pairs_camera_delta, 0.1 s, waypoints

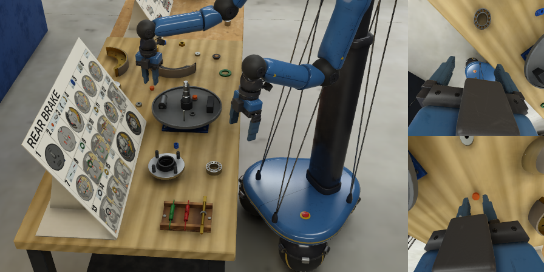R -212 -223 2075, 1 78 63, -95 -20 26, 31. L 125 -25 1685, -11 82 57, -51 -54 67, 94. Base. Camera 2038, -1 -78 -63

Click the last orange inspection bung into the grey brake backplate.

R: position x=+2 y=+20 z=+19 rotation rx=+0.0 ry=+0.0 rz=-0.1 | L: position x=+0 y=+0 z=+0 rotation rx=+0.3 ry=+0.2 rz=-0.3 | base forward=+0 left=+0 turn_left=-0.1
